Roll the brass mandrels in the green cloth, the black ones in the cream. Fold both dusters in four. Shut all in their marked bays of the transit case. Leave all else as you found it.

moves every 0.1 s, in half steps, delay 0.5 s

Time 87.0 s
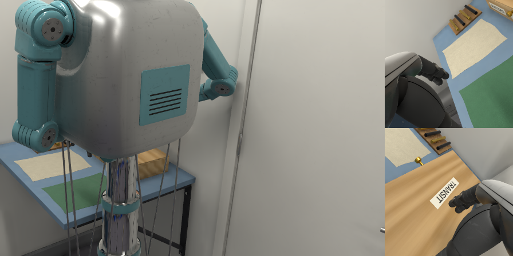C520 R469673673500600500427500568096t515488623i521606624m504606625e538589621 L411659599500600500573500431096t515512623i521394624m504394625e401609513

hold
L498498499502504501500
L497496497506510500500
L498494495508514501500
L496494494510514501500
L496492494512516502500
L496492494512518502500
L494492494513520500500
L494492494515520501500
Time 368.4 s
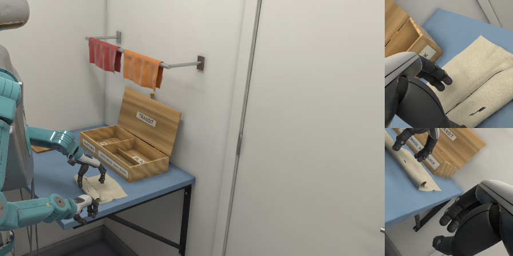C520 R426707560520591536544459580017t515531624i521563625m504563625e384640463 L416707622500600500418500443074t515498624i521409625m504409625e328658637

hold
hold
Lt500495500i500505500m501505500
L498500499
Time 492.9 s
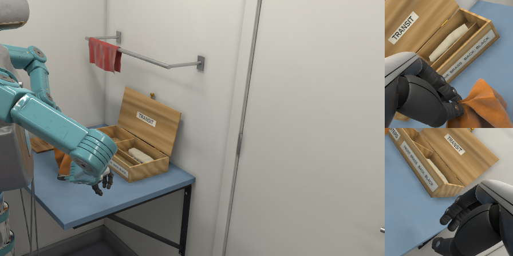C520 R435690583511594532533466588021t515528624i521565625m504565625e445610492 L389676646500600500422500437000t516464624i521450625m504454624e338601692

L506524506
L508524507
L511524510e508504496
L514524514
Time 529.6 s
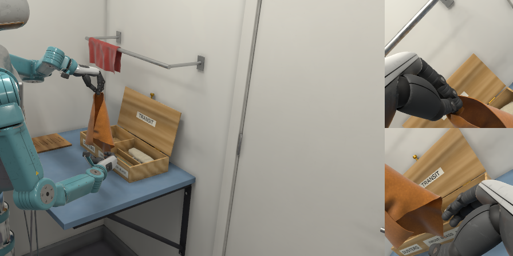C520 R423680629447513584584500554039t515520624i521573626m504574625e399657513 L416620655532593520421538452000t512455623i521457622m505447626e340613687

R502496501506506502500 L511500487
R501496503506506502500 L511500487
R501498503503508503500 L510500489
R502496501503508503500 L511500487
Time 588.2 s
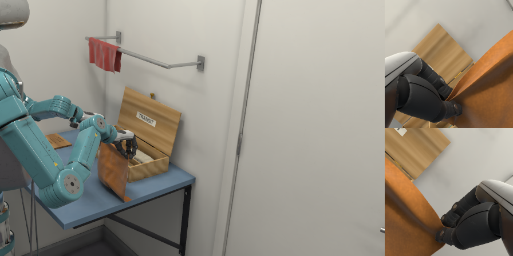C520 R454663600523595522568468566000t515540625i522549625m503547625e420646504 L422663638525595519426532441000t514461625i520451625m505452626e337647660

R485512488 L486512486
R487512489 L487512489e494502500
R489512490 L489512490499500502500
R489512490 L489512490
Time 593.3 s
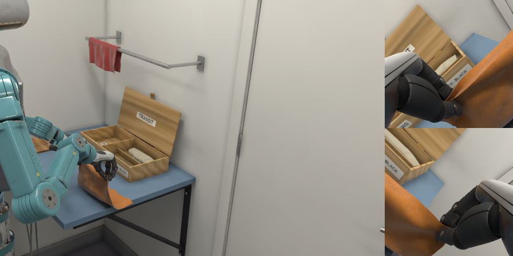C520 R438678585518597517568475568000t515540625i522549625m503547625e409648487 L406683622520597515425525439000t514461625i520451625m505452626e326653651

R496518499497496503500 L489516490497498503500
R498516499497496503500 L491516490497496503500
R498516499497496503500 L492514493497496503500
R498514499497496503500 L491514495497496503500
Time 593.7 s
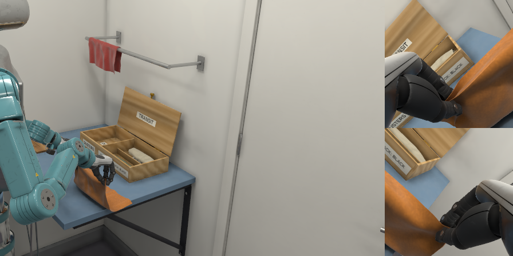C520 R437682583516598515567478571000t515540625i522549625m503547625e408648486 L403687619517597514425523437000t514461625i520450625m505452626e324655649

R498512499497496503500 L493514495497496503500
R499512502494496504500 L497512497499498504500
R502510505494498506500 L498510499497498503500
R506508508494498506500 L501508503496498505500
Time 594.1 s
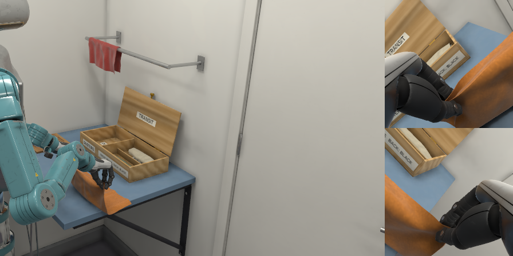C520 R436686583513598514566481573000t515540625i522549625m503547625e408648485 L400690617516598513427520435000t514461625i520450625m505452626e323656647

R507506509494498506500 L502508505494498506500
R511506512494500506500 L506506506493498508500
R512506515492500506500 L507506509493498508500
R514506515492500506500 L509506512493498508500
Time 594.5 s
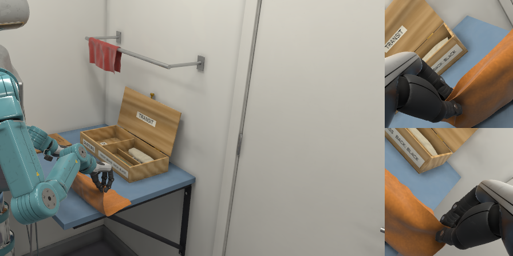C520 R435689583510599511564485575000t515540625i522549625m503547625e409647486 L399693616513599512428517433000t514461625i520450625m505452626e322656645

R514506515494498506500 L509506512493500508500e511494512
R514508515494498506500 L511506512494500506500
R512510515492500506500 L511506512494498506500
R512510513491500507500 L511508512493498508500
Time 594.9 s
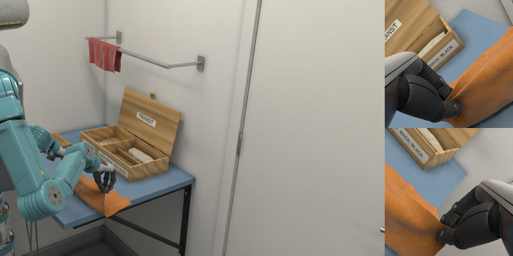C520 R437691585505600506564492576000t515540625i522549625m503547625e412648490 L399695617508599507428511431000t514461625i520450625m505452626e323656645

R514512515494498506500 L511508512491500507500
R514514515494498506500 L511508512491500507500
R512514515494500506500 L511510512494498506500
R512514515492500506500 L512510513494498506500
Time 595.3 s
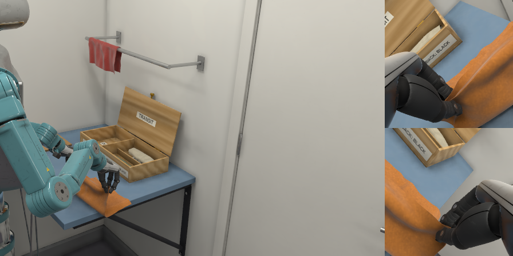C520 R439692588501600501564499577000t515541625i522550625m503547625e415648496 L401696619503600502428503430000t514461625i520450625m505452626e325655647

R512514515492500506500 L512512513494500506500
R514514514494498506500 L510512514494500506500
R512514515494498506500 L511510512494500506500
R512514513494500504500 L511510512494498506500
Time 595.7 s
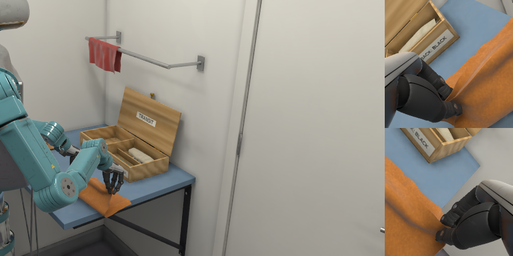C520 R442695591496600495563506577000t515541625i522550625m503547625e418648502 L403698621497600496429495430000t514461625i520450625m505452626e327655648

R511514512494500504500 L509510510494498506500
R511512512494500504500 L509510510494500506500
R509512512494500504500 L509510510494500506500
R509512512494500504500 L507510509494500506500
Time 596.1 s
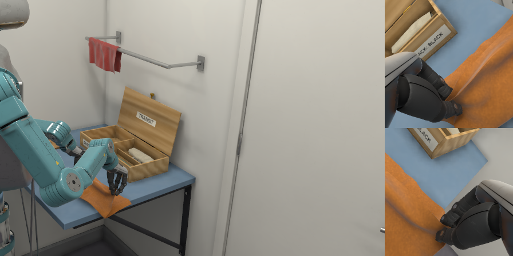C520 R444698594491599489562514577000t515541625i522550625m503547625e420647508 L405701624492599491430488430000t514461625i520450625m505452626e329654649

R509510512494500504500 L507508509494500506500
R507510509494500504500 L507506509494500504500
R507510509494500504500 L506508506496500505500
R507510509 L504508506496500505500
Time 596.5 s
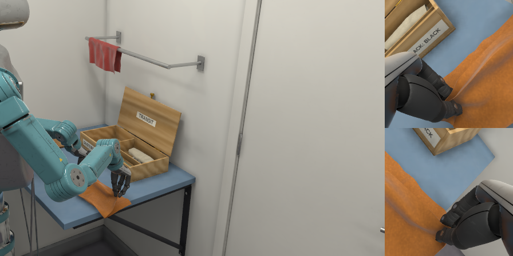C520 R447701597488598485561520577000t515541625i522550625m503547625e421646514 L407703626487598487431481430000t514461625i520450625m505452626e331654649

R507510509497500503500 L506508506496500505500
R506510506497500503500 L506506506495500502500
R506508506495500502500 L504506506497500503500
hold
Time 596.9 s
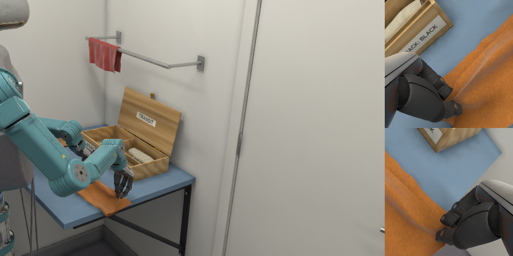C520 R448704599484597480560525576000t515541625i522550625m503547625e422645520 L409705628483597482432475431000t514461625i520450625m505452626e333653650

hold
L500500500
hold
hold
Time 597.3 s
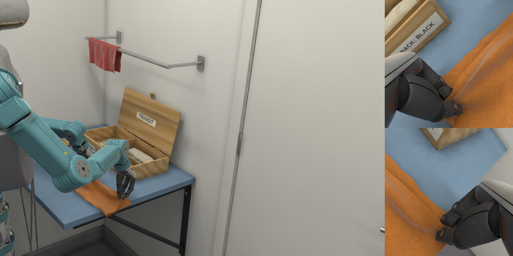C520 R450706600482596477560529575000t515541625i522550625m503547625e423644524 L410706629480596479433471432000t514461625i520450625m505452626e334653650

R502504501499500502500 L503502503497500501500
R503506503497500503500 L504504506497500503500
R504506506497500503500 L507504509497500503500
R506506506496500505500 L507504509494500504500
R506506506494500504500 L507504511494500504500
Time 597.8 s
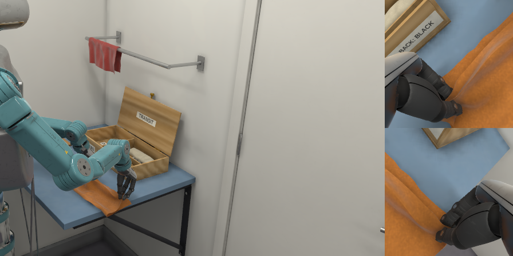C520 R450706601481595476560531574000t515541625i522550625m503547625e423644525 L410707629479595478433470432000t514461625i520450625m505452626e335652650

R504506506494500504500 L509506512496500505500
R504508506495500502500 L509506512496500505500
R504508506495500502500 L507504509494500504500
R504506506497500503500 L507504509
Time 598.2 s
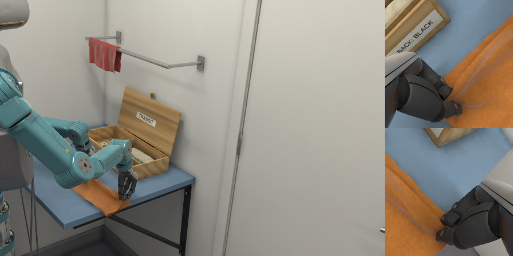C520 R451708601479594474559533574000t515541625i522550625m503547625e423643527 L411708631477594476434467433000t514461625i520450625m505452626e336652650

R504504506497500503500 L506504506497500501500
L503502503
L502500501499500502500
L500500500
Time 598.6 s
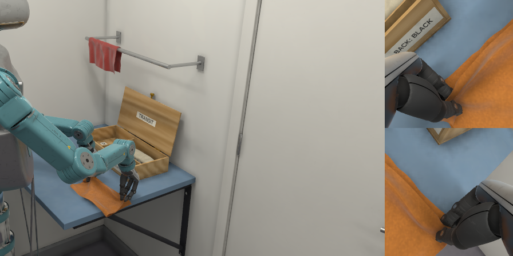C520 R452709603476592470558538572000t515541625i522550625m503547625e424642532 L413709633473592473435462434000t514461625i520450625m505452626e339651651

hold
hold
Rt501514495i498490496m501497498 Lt502485494i500509496m500504497
Rt501504498i499500499m501505500 Lt501495497i501499499m500496499
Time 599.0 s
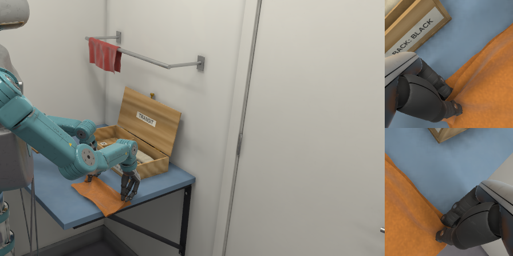C520 R452710603475591468557541571000t515541625i522550625m503547625e424641536 L414709634472592471436460435000t514461625i520450625m505452626e340651651

R500498500t500494499i499512501m501513500 L501498503t501505499i501490500m500488500
R502496501t500491500i499512500m500514500 Lt500508500i501486501m500487500
Rt500490500i499511499m500512500 L501496503t500510501i501489500m500488500
Rt500494500i499505499m500505500 Lt500506501i500495500m500495500
R503498503t500498500i500501500m500501500 L505498504t500502500i500500499m500499500
R506498508m500499500 L508500507501500498500i500501500
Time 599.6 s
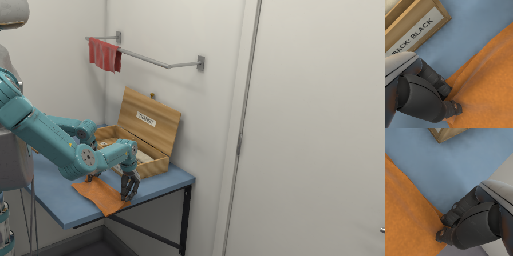C520 R452710603475591468557540571000t515541625i522550626m504548625e424641535 L414709634472591471436460435000t515460624i520449626m504451625e340651651

R511498512503500499500 L511500512i500501500e507494509
R512500513503500497500i500499500 L512498515503500499500i500501500
R512500513 L514498515503500497500
R511498512503500499500 L514498514
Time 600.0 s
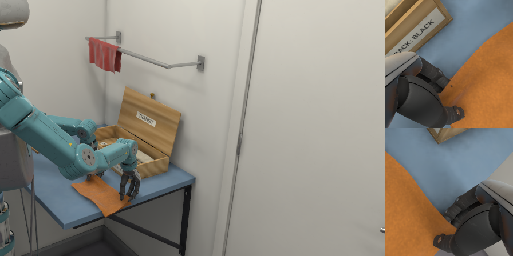C520 R453709603475591468557541571016t515532624i521562625m504563625e424640535 L414709634472591471436460435016t515468625i521437626m504437625e340650651

R511496512505500498500 L514498515503500497500
R511496510506500494500 L512498513506500496500
R509496510506500494500 L511496510506500496500
R507496509506500494500 L509494510506500494500
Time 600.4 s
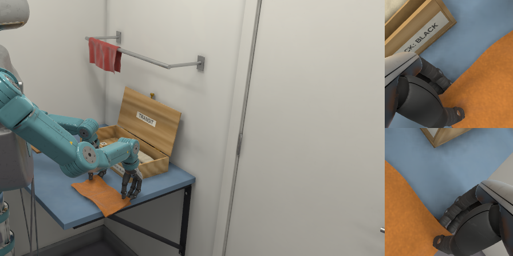C520 R455709606476592469557539572015t515532624i521562625m504562625e425639538 L416709637473592472436461434015t515468624i521438625m504438625e342649652

R507492509506500494500 L509494510506500494500
R506492506506500496500 L507494509506500494500
R504492506506500496500 L508492507506500494500
R505492504506500496500 L504492506506500494500
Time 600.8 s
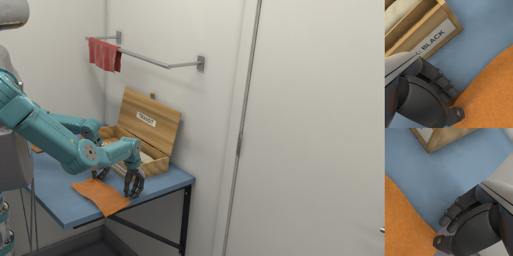C520 R457708608478593472558536573015t515532624i521561625m504562625e425638539 L419708640475593474435464433015t515468624i521438625m504438625e343649653

R503492503506500496500 L502494505504500495500
R502492501506500496500 L502494505504500495500
R502494501
hold
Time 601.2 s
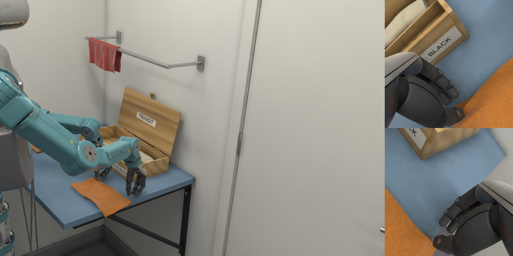C520 R459707610482595476560530575015t515532624i521561625m504562625e425639538 L421707642479595479433470432015t515468624i521438625m504438625e343648653

hold
hold
B500500498
B500500486
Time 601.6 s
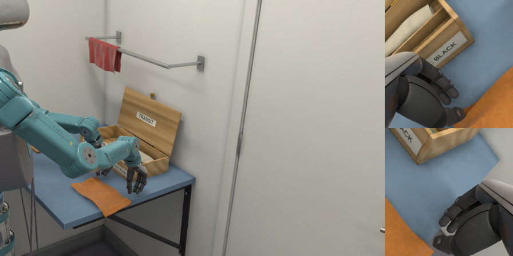C520 R460705611485597481561525576015t515532624i521561625m504562625e425640536 L422706644483597482432476431015t515468624i521438625m504438625e342649654

B500500469
B500500454
B500500448
B500500452
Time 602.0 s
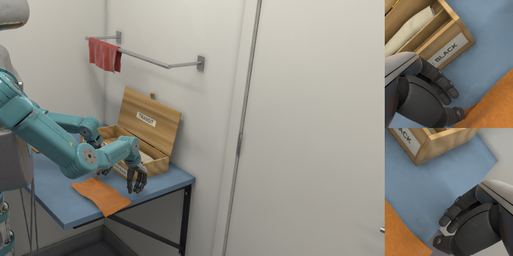C520 R460705611485597481561524576015t515532624i521561625m504562625e425640536 L422705644483597483432476431015t515468624i521438625m504438625e342649654

B500500465
B500500483
hold
hold
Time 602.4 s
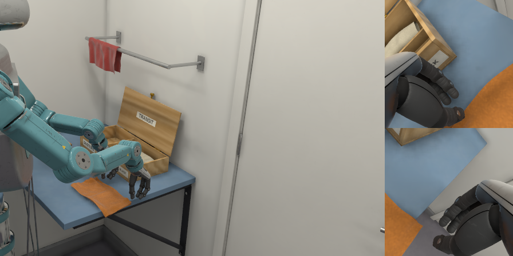C520 R464705598483597483568524569015t515532624i521561625m504562625e422640529 L431705634482597485425476439015t515468624i521438625m504438625e350649653

hold
R500500500
hold
hold
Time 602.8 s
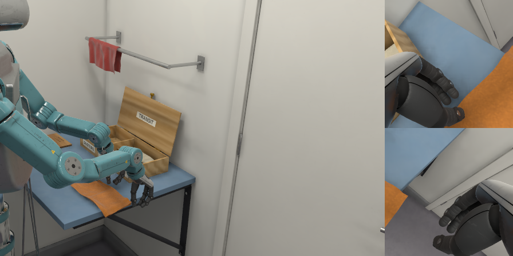C520 R467705587482597485574524563015t515532624i521561625m504562625e418640520 L437705626480597486420476445015t515468624i521438625m504438625e360649652

hold
R500498500 L500498500
Re504512495 Le501510504
Re505520491 Le502518507
Re508526490 Le504524508
Re510526491 Le506526508
Re510532489 Le506530508
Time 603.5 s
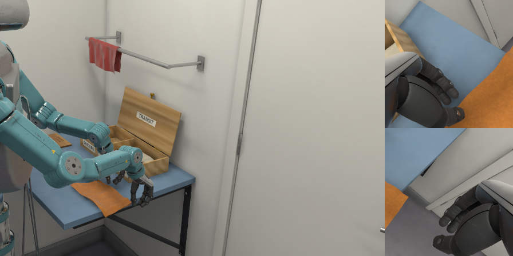C520 R467705587482597484574524563015t515532624i521561625m504562625e418640520 L436705626480597486420476445015t515468624i521438625m504438625e360649652

R500498500e512534489 L500498500e507534509
Re514536490 Le509536510
Re513538492 Le511536510
Re515538495 Le512536508
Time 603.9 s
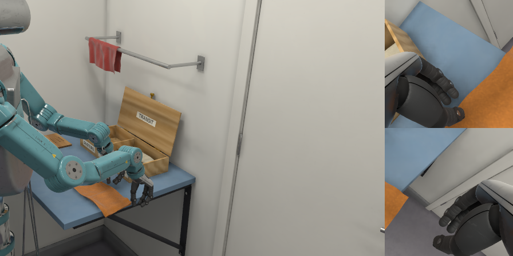C520 R467705588482597484574524563015t515532624i521561625m504562625e419643519 L437705626481597486420476445015t515468624i521438625m504438625e360652653

Re515536495 Le514536507
Re517536495 Le514536507
Re516536497 Le516536508
Re515534499 Le515534505
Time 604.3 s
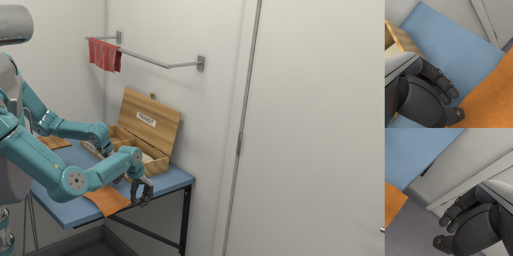C520 R467705587482597484574524563015t515532624i521561625m504562625e422651516 L436705626481597486420476445015t515468624i521438625m504438625e362659655

Re513528500 Le513530505
R500500500e513522500 L501502498e512524502
R500502500e510518501 Le510520501
Re506514500
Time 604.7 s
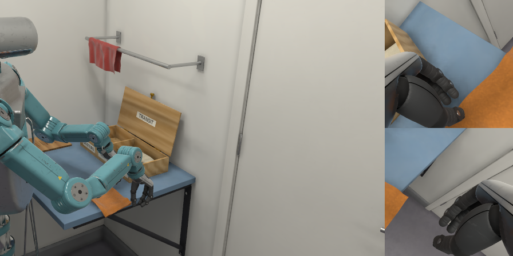C520 R467705587482597484574524563015t515532624i521561625m504562625e425659515 L436705626481597486420476445015t515468624i521438625m504438625e364667657

hold
hold
hold
hold
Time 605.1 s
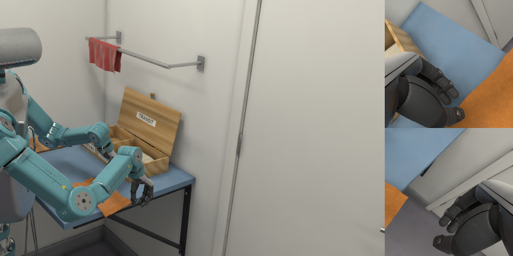C520 R467705587482597485574524563015t515532624i521561625m504562625e428665515 L437705626481597486420476445015t515468624i521438625m504438625e367674658

R495500496503492499500t500496500i500504500m500504500 L501498498500506500500t500504500i500496500m500496500
R492496493506486496500t500491500i500510500m500510500 L504492495499514502500t500510500i500490500m500490500
R488494492508482494500t500485500i500515500m500515500 L506488494499518502500t500515500i500485500m500485500
R488494492510480495500t500482500i500518500m500517500 L506488494499518502500t500518500i500482500m500482500
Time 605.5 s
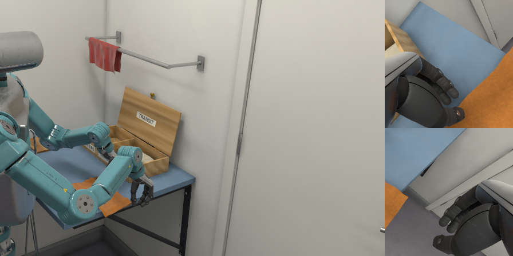C520 R467705587482597484574524563015t515532624i521561625m504562625e429667515 L437705626480597486420476445015t515468624i521438625m504438625e368675658

R488494492510478495500m500513500 L506486494499520502500
R486494491510478495500m500507500 L507486492499522502500
R484492490511476493500 L508486490499524502500
R484492490511474493500 L508486490499524502500
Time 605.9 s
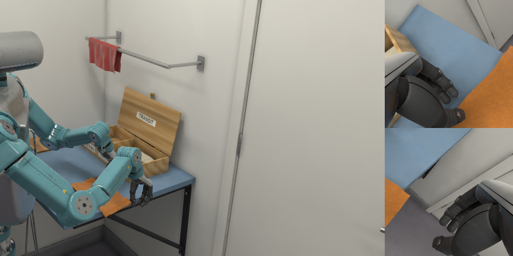C520 R466704587484598485571521567021t515529624i521565625m504565625e428668512 L437704626479597487417476449021t515471624i521435625m504435625e369675659

R484494490513472494500 L508490490499526502500
R484496490513472492500 L508492488499526502500
R482496491513472492500 L511494487499526502500
R484496492515470493500 L512496485501528504500
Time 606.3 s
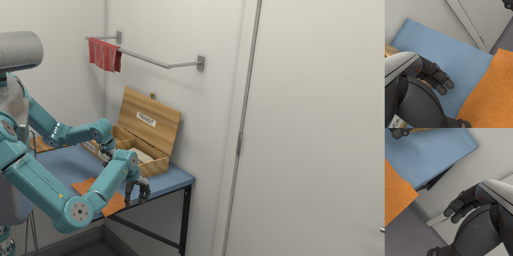C520 R464703585490599491560513579055t515512624i521582625m504582625e427669505 L438701624476597490411474462056t515488624i521418625m504417625e371673660

R486498493515470495500 L512498485502528507500
R485500495516470497500 L512500485503528510500
R484502497516468502500 L514502486503528510500
R487504495516468503500 L514502484503528510500
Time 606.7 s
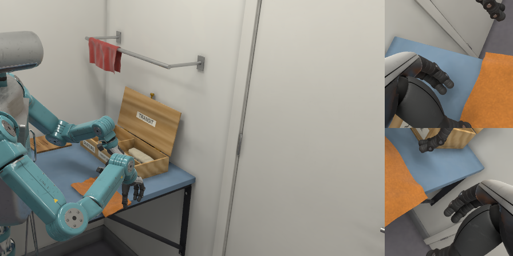C520 R460701583497600499543502590057t515511624i521583625m504583625e425669497 L440699622473596495406473480057t515489624i521417625m504417625e374671661

R487502495518470504500 L513502481503528510500
R486502497518470504500 L513502481503528510500
R485502499518468504500 L513502481504528508500
R485502501517468506500 L513504481504528508500
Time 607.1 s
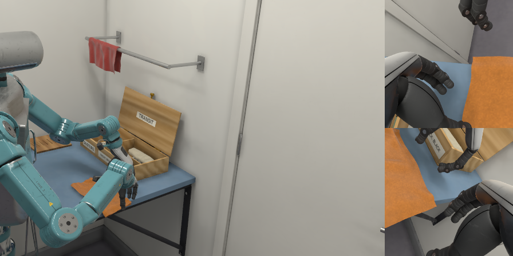C520 R457701582501599510521490597057t515511624i521583625m504583625e423669490 L442698619468595502405468500057t515490624i521417625m504417625e379668659

R484502503517470506500 L515506482503526510500
R484504503518470504500 L516506480503526510500e532476488
R484506503516472503500 L513506481504526508500e532470492
R485506505516472503500 L513506481504526508500e528474487
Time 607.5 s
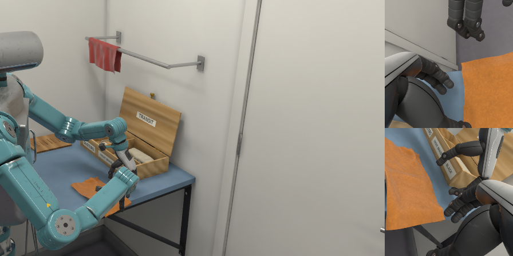C520 R454701582495597522499478597057t515511624i521583625m504583625e423668487 L445699616463592512410461519057t515490624i521417625m504417625e385665656

R487504506516472503500 L513508481502524507500
R487504506515474505500 L513510481502524507500
R487506506513476505500 L512510483504522508500
R487506506512476502500 L512510483504520508500
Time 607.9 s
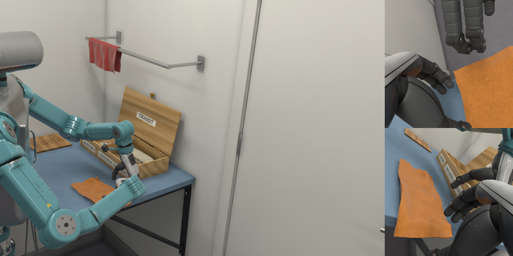C520 R450701583485593532478465591057t515511624i521583625m504583625e423669490 L448700612460589522419454536057t515490624i521417625m504417625e392661653

R489506507512478502500 L510510482502520507500
R489508507509480503500 L510510484500518506500
R491508507509482503500 L509510486501516504500
R493506508508484501500 L508508488503514503500
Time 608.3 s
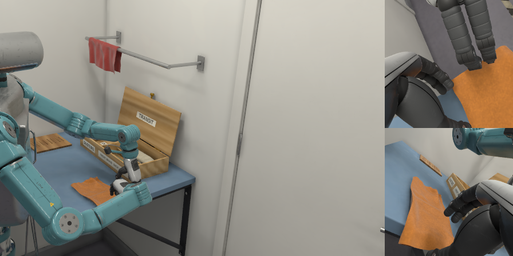C520 R446702584475588539461453580057t515511624i521583625m504583625e424670495 L451701609460586532430449549057t515490624i521417625m504417625e397656648

R494502504504490501500 L505506493501510503500
hold
R500500500500500500500
hold
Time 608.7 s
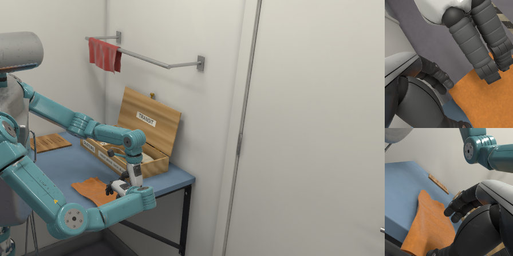C520 R443704586466584542450446568057t515511624i521583625m504583625e425671502 L453703605460583539441444558057t515490624i521417625m504417625e401654642

hold
R501506498 L501504496
R499510496 L505510493
R498514493 L505514491
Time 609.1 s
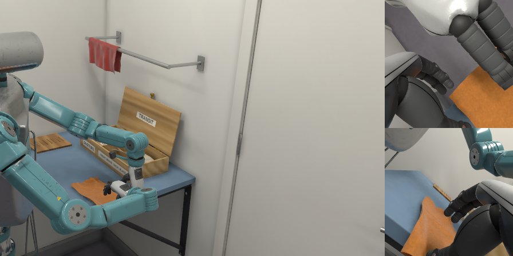C520 R442704587461582543446443561057t515511624i521583625m504583625e426670506 L454705604462582543446443562057t515490624i521417625m504417625e402652639

R498516493 L505516491
R498518493 L505516493
R498518495 L505518493e505494491
R499518496 L505520493e505492493
R499520497 L504520495e505494493
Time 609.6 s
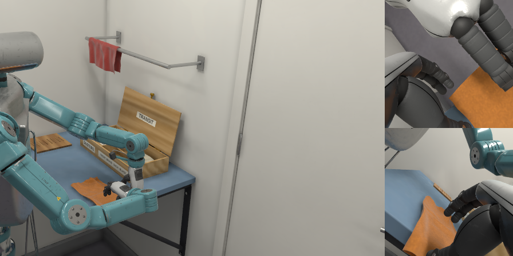C520 R442705586462582543446443561057t515511624i521583625m504583625e426670506 L455706603462582543446443562057t515490624i521417625m504417625e403652638

R499520497 L503520497e504498495
R499520497 L503518499e503498497
R500518500 L503518499e501498498
R500516500 L500516500e501498498
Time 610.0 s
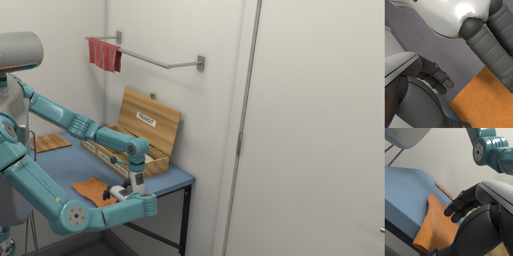C520 R442709585462582543446443561057t515511624i521583625m504583625e425671506 L456709601462582543446442562057t515490624i521417625m504417625e403652635

R500514500 L500514500e501498498
R500512500 L500512500e501498498
L500508500e500498500
hold
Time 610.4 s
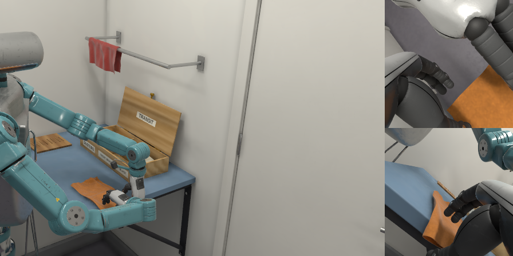C520 R441713584462582543446442561057t515511624i521583625m504583625e424672507 L456714601462582543446442562057t515490624i521417625m504417625e404651634

L500500500
hold
hold
hold
